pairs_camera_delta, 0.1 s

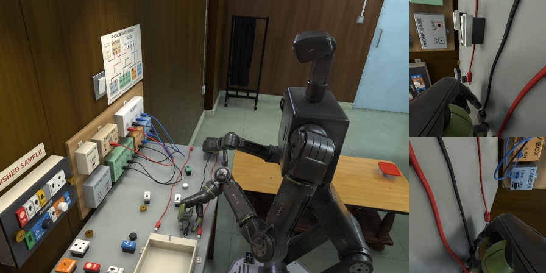R 34 80 1536, 10 27 96, -99 -11 13, 10, tips 15 29 124, 15 65 125, 6 44 74, -10 41 66, -21 39 60. L -62 326 1055, -16 92 -34, 98 12 -13, 14, tips 15 -27 124, 16 -67 125, 6 -44 75, -10 -40 66, -21 -39 59. Base. Camera 794, 5 -88 -46

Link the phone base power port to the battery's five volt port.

R: position x=+0 y=+0 z=+0 grip=-6 thumb thumb_x=+0 thumb_y=+5 thumb_z=+0 index index_x=+0 index_y=-4 index_z=+0 middle middle_x=+0 middle_y=+0 middle_z=+0 ring ring_x=+0 ring_y=+0 ring_z=+0 little little_x=+0 little_y=+0 little_z=+0 | L: position x=+0 y=+0 z=-1 grip=-5 thumb thumb_x=+0 thumb_y=-4 thumb_z=+0 index index_x=+0 index_y=+4 index_z=+0 middle middle_x=+0 middle_y=+0 middle_z=+0 ring ring_x=+0 ring_y=+0 ring_z=+0 little little_x=+0 little_y=+0 little_z=+0 | base forward=+0 left=+0 turn_left=+0.0
